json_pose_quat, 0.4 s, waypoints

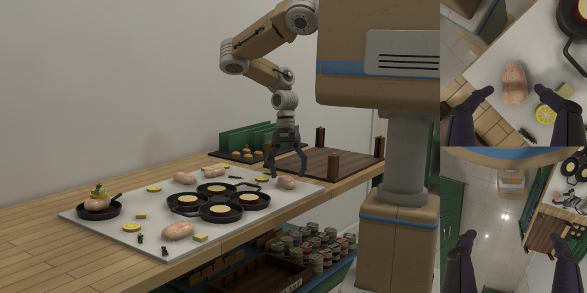R 282 29 536, 0 0 -100, 0 100 0, 126, tips 0 -74 146, 0 74 147. L 204 376 54, -21 -14 -97, -55 83 0, 71, tips 0 44 146, 0 -43 147. Base. Camera -1359 -126 544, 88 42 -24, 43 -90 0
{"right": {"position": [0.282, 0.029, 0.536], "rotation": [0.000, 0.001, -1.000, 0.002], "gripper": 0.126, "thumb": [0.000, -0.074, 0.146], "index": [0.000, 0.074, 0.147]}, "left": {"position": [0.204, 0.376, 0.054], "rotation": [0.120, 0.287, -0.950, 0.036], "gripper": 0.071, "thumb": [0.000, 0.044, 0.146], "index": [0.000, -0.043, 0.147]}, "base": [0.000, 0.000, 0.000]}

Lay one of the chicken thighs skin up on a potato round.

{"right": {"position": [0.283, 0.029, 0.536], "rotation": [0.000, 0.001, -1.000, 0.001]}, "left": {"position": [0.203, 0.377, 0.049], "rotation": [0.119, 0.287, -0.950, 0.037], "gripper": 0.069, "thumb": [0.000, 0.041, 0.146], "index": [0.000, -0.040, 0.147]}}
